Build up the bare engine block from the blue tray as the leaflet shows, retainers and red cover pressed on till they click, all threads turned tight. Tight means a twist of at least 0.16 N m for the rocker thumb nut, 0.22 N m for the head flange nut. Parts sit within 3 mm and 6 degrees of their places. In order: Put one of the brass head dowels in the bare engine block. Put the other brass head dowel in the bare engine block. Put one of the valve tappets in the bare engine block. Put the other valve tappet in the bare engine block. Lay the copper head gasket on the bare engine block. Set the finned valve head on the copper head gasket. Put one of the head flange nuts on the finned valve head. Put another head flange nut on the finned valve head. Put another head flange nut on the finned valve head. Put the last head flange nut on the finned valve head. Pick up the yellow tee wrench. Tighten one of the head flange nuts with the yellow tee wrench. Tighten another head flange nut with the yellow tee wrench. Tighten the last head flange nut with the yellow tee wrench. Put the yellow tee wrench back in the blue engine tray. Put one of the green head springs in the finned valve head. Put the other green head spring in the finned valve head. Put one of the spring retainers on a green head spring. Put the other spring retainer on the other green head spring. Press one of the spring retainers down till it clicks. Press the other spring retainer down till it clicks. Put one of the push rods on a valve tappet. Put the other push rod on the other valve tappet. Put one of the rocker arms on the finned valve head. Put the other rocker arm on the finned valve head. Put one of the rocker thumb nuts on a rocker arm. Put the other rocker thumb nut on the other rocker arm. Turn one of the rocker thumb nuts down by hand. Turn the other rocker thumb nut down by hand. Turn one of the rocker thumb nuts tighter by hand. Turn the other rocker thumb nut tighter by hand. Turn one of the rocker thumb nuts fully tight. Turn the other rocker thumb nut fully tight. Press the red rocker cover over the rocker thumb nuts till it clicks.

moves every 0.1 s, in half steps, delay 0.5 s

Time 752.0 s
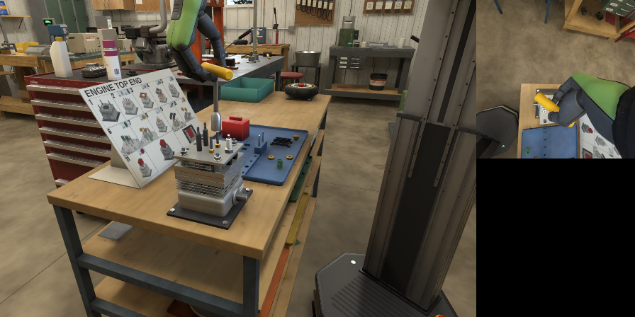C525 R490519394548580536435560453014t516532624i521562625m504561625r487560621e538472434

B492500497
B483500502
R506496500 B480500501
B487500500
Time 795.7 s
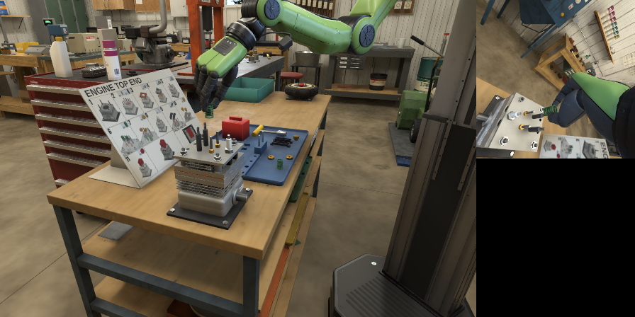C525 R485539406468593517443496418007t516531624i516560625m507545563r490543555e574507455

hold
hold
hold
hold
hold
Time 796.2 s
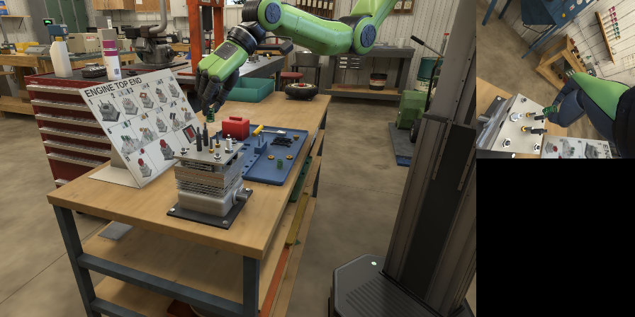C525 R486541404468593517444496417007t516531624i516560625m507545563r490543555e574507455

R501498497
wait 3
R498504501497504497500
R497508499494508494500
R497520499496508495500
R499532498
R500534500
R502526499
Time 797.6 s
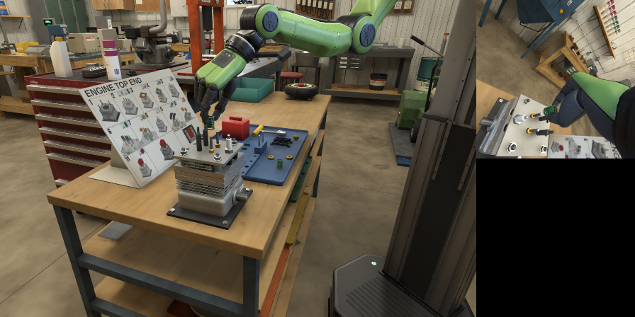C525 R486546404472595516440495420007t516531624i516560625m507545563r490543555e574507455

hold
R500504500500502500500
R501506502
R501508502
R500508500500500500500
hold
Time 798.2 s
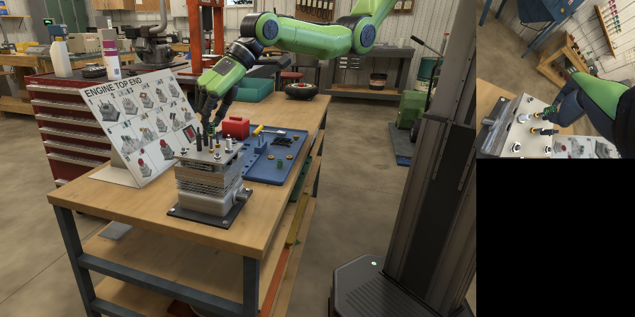C525 R486549404472595516440495420007t516531624i516560625m507545563r490543555e574507455

R500500500
hold
hold
R500512500
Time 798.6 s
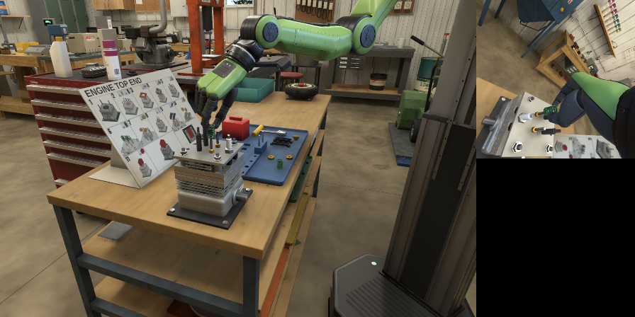C525 R486550404472595515440495420007t516531624i516560625m507545563r490543555e574507455

R500522500
R500528500
R500528500
R500526500
R500522500
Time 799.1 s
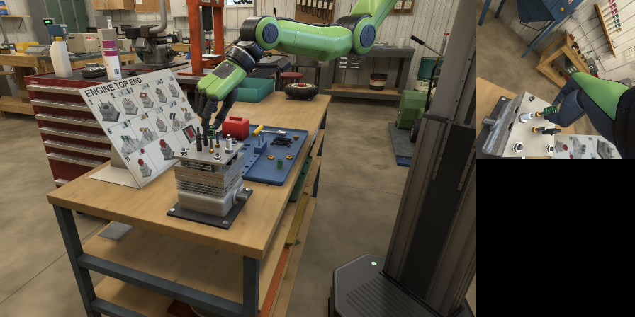C525 R486551404472595516440495420007t516531624i516560625m507545563r490543555e574507455

R502514499
hold
hold
hold
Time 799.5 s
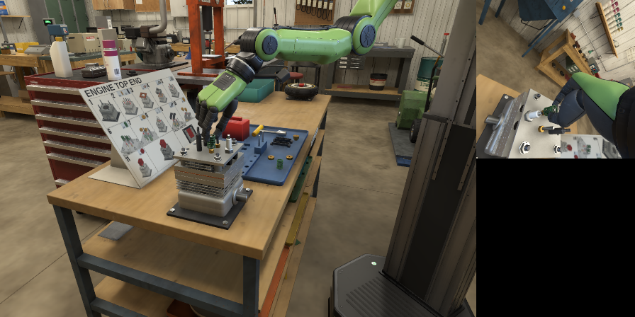C525 R486557404472595516440495420007t516531624i516560625m507545563r490543555e574507455

R500500500t500504499i501496499
Rt501500500i500499500
Rt500498500i500501500
Rt500497500i500503500
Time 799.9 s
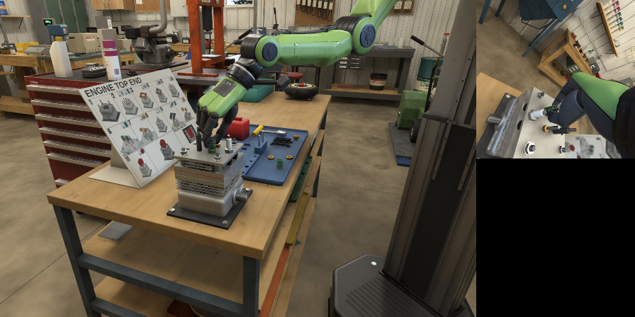C525 R486559404472595516440495420007t516531624i516560625m507545563r490543555e574507455

Rt500497500i500504500
hold
Rt499499500i499504500m500499505r500498504
Rt499499500m500499506r500497506
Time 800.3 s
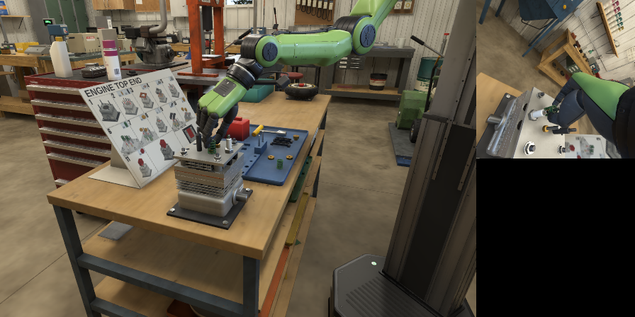C525 R486559404472595516440495420008t516530624i516561626m507545563r490543555e574507455

R500492500m500500506r500498508
R500476500m499500503
R500474500m499500502r500500504
R500486500m500500502
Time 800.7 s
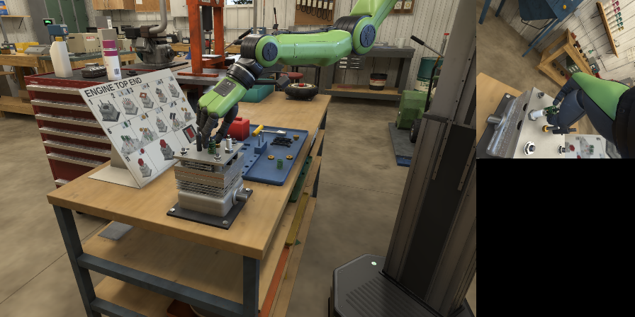C525 R486559404472595516440495420013t516527624i516565626m507545563r490543556e574507455

Rm500500502
Rm500500502r500500501
Rm500500502
Rm500500502
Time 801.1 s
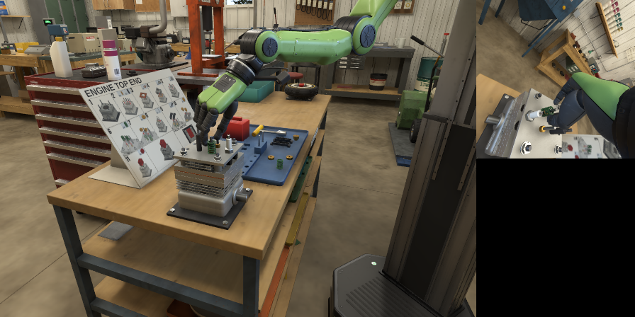C525 R486555404472595516440495420015t515526624i515568626m506544570r490540564e574507455

Rm500500502
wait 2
R500474500t500498501i500501500
R499448503
R504432511500502500500t500499500
R512436524499506498500
R522468541499508498500
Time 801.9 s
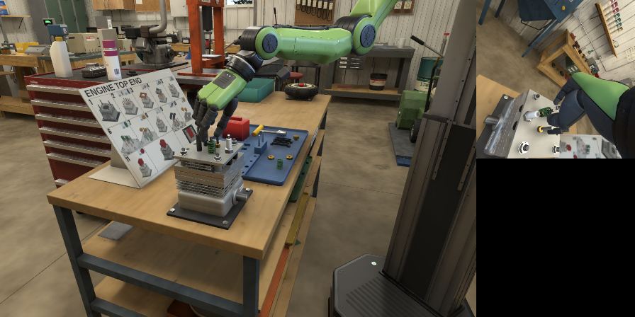C525 R486555404472595516440495420014t515526624i515568626m506543574r490540566e574507455

R530506555500510500500
R540540565500512500500
R543554570500512500500
R548560571500512500500
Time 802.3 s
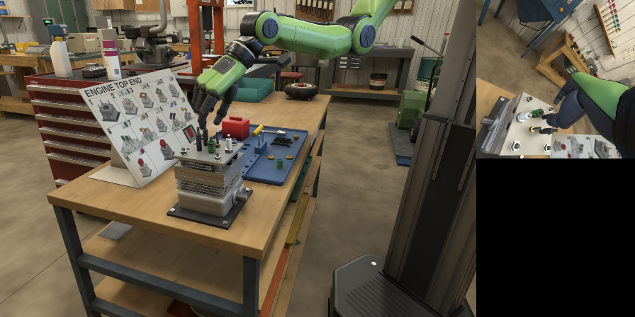C525 R486546405472595516439495421017t515525625i515569626m506543574r490540566e574508456

R552556572500510500500
R557552572502510499500
R560546571502508499500
R567542571500508500500
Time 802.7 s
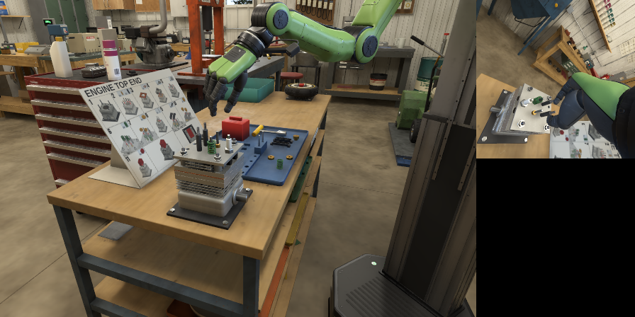C525 R492545416474595517434495425017t515525624i515569626m506543574r490540566e581514463

R569536570500508500500
R572532567500506500500
R575532564500504500500
R570544555
